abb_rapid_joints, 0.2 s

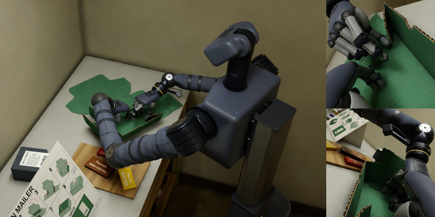R joints 27 29 -41 84 100 -54 -66, 494 -31 43, -1 51 -86, 22 84 50, 42, tips 14 8 117, 15 86 119, 6 44 74, -10 40 66, -21 39 60. L joints 45 15 -48 66 73 -71 -73, 566 23 18, 14 -4 -99, 16 99 -2, 59, tips 15 -10 124, 24 -84 125, 7 -84 125, -10 -40 66, -21 -39 60. Torso joints 780. Base. Camera -499 1075 1486, 45 -58 -68, -76 -64 4
T_ROB_R: MoveAbsJ [27.4,28.7,-40.7,84.0,100.5,-54.4,-65.7], vmax, fine, tool0;
T_ROB_R: g_MoveTo 41.6;
T_ROB_R: Set_thumb [13.9,8.3,117.4];
T_ROB_R: Set_index [15.1,86.1,118.6];
T_ROB_R: Set_middle [6.2,43.7,74.3];
T_ROB_R: Set_ring [-9.7,40.2,66.1];
T_ROB_R: Set_little [-21.3,39.1,59.7];
T_ROB_L: MoveAbsJ [45.2,14.6,-48.1,66.5,73.0,-70.7,-72.8], vmax, fine, tool0;
T_ROB_L: g_MoveTo 58.6;
T_ROB_L: Set_thumb [14.9,-10.3,124.1];
T_ROB_L: Set_index [23.9,-84.2,125.2];
T_ROB_L: Set_middle [6.6,-83.6,125.0];
T_ROB_L: Set_ring [-9.7,-40.2,66.4];
T_ROB_L: Set_little [-21.3,-39.5,59.7];
Set_torso [779.5];
Set_base [0.0,0.0,0.0];

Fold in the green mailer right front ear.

T_ROB_R: MoveAbsJ [24.9,33.2,-36.9,87.8,99.6,-50.5,-65.6], vmax, fine, tool0;
T_ROB_R: g_MoveTo 41.9;
T_ROB_R: Set_thumb [14.2,8.3,117.3];
T_ROB_R: Set_index [15.2,85.4,117.8];
T_ROB_R: Set_middle [6.2,43.7,74.1];
T_ROB_R: Set_ring [-9.8,40.4,65.6];
T_ROB_R: Set_little [-20.9,39.2,59.6];
T_ROB_L: MoveAbsJ [44.7,13.8,-48.6,64.1,72.6,-69.6,-74.1], vmax, fine, tool0;
T_ROB_L: g_MoveTo 58.5;
T_ROB_L: Set_thumb [17.2,-12.7,124.5];
T_ROB_L: Set_index [24.1,-89.5,125.8];
T_ROB_L: Set_middle [6.6,-83.5,125.1];
T_ROB_L: Set_ring [-9.7,-40.4,65.5];
T_ROB_L: Set_little [-21.0,-39.5,59.4];
Set_torso [778.5];
